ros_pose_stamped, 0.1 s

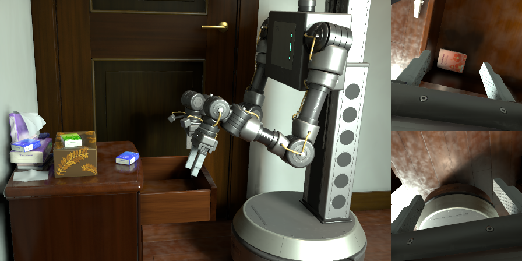R 456 -98 520, 0 0 -100, 0 -100 0, 110. L 532 297 589, 37 8 -92, 2 -100 -8, 79. Camera 801 1627 1092, -20 -94 -27, -98 20 3
right_pose: {position: {x: 0.4555, y: -0.0977, z: 0.5196}, orientation: {x: -1.000, y: 0.000, z: 0.000, w: 0.000}}
right_gripper: {position: 0.1100}
left_pose: {position: {x: 0.5321, y: 0.2971, z: 0.5893}, orientation: {x: -0.981, y: -0.001, z: -0.191, w: 0.042}}
left_gripper: {position: 0.0794}

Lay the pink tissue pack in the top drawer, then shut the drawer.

right_pose: {position: {x: 0.4555, y: -0.0978, z: 0.5196}, orientation: {x: -1.000, y: 0.000, z: 0.000, w: 0.000}}
left_pose: {position: {x: 0.5036, y: 0.2911, z: 0.5909}, orientation: {x: -0.975, y: 0.001, z: -0.218, w: 0.036}}
left_gripper: {position: 0.0434}
